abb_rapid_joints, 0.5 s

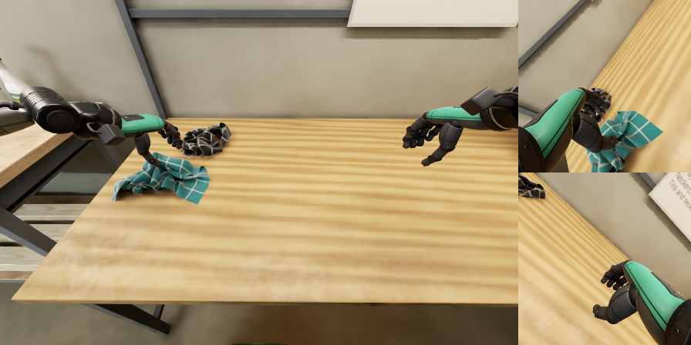R joints 37 89 -18 116 78 -62 25, 503 -370 1017, 8 1 -100, 99 8 8, 45, tips 15 17 124, 21 77 125, 4 77 125, -13 77 122, -28 80 109. L joints 124 74 -117 113 86 -38 10, 546 241 980, 19 -7 -98, -84 51 -20, 54, tips 15 -12 124, 21 -81 125, 4 -81 125, -12 -82 121, -28 -84 110. Torso joints 226. Base. Head 0 35. Camera 152 0 1281, 73 0 -69, 0 -100 0
T_ROB_R: MoveAbsJ [37.4,88.9,-18.2,115.8,77.8,-61.7,24.6], vmax, fine, tool0;
T_ROB_R: g_MoveTo 45.2;
T_ROB_R: Set_thumb [14.7,16.8,124.2];
T_ROB_R: Set_index [21.1,76.9,125.3];
T_ROB_R: Set_middle [3.7,77.1,125.3];
T_ROB_R: Set_ring [-12.8,77.5,121.8];
T_ROB_R: Set_little [-28.0,79.7,109.4];
T_ROB_L: MoveAbsJ [124.2,74.3,-117.2,113.2,85.7,-37.6,10.1], vmax, fine, tool0;
T_ROB_L: g_MoveTo 54.3;
T_ROB_L: Set_thumb [14.6,-12.1,124.1];
T_ROB_L: Set_index [21.2,-81.3,125.3];
T_ROB_L: Set_middle [3.8,-81.5,125.3];
T_ROB_L: Set_ring [-12.4,-82.1,121.4];
T_ROB_L: Set_little [-28.0,-84.0,109.6];
Set_torso [225.8];
Set_base [0.0,0.0,0.0];
Set_head [0.0,34.9];

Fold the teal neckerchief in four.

T_ROB_R: MoveAbsJ [37.4,88.8,-18.2,115.8,77.7,-61.8,24.6], vmax, fine, tool0;
T_ROB_R: Set_thumb [14.8,16.6,124.2];
T_ROB_R: Set_index [21.1,77.3,125.2];
T_ROB_R: Set_middle [3.7,77.2,125.3];
T_ROB_R: Set_ring [-12.8,77.7,121.8];
T_ROB_R: Set_little [-27.9,79.9,109.4];
T_ROB_L: MoveAbsJ [119.8,70.4,-114.6,102.8,116.4,-41.6,-32.2], vmax, fine, tool0;
T_ROB_L: g_MoveTo 57.1;
T_ROB_L: Set_thumb [14.7,-10.8,124.1];
T_ROB_L: Set_index [21.3,-83.5,125.3];
T_ROB_L: Set_middle [3.8,-82.1,125.3];
T_ROB_L: Set_ring [-12.4,-82.7,121.4];
T_ROB_L: Set_little [-27.5,-85.7,109.6];
